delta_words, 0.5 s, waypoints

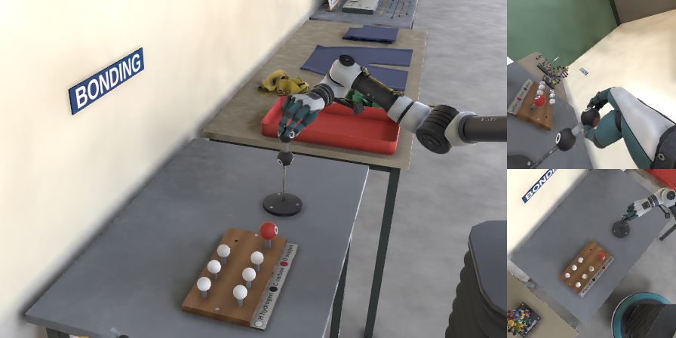R 105 606 1302, -56 71 -43, -33 -67 -66, 33, tips 13 29 122, 23 77 126, 5 78 126, -10 43 56, -22 42 51. Base. Camera 823, 1 48 88, 100 -2 0

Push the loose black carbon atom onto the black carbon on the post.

R left 4 up 6 tipaway 1 tipright 2 close 15t503514497i499483497m501483497r500499500l500500500 B500499500
